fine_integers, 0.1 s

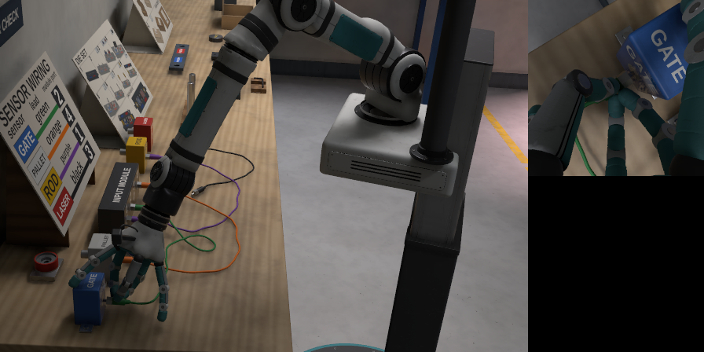R 470 549 49, 23 49 -84, 44 -82 -36, 6, tips 0 -8 144, 89 -31 145, 4 11 145, -7 11 146, -90 -30 145. Base. Camera -66 1551 902, 23 -86 -46, -96 -29 7
46982,54853,4861,-25893,-5289,-4670,562,0,-806,14386,8888,-3094,14491,417,1062,14540,-730,1071,14586,-8970,-2965,14459,0,0,0

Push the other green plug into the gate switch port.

47375,54865,5141,-25891,-5130,-4745,772,0,1310,12776,8954,-2934,14458,-671,-925,12947,585,-818,12989,-8938,-2944,14476,-3,5,-2
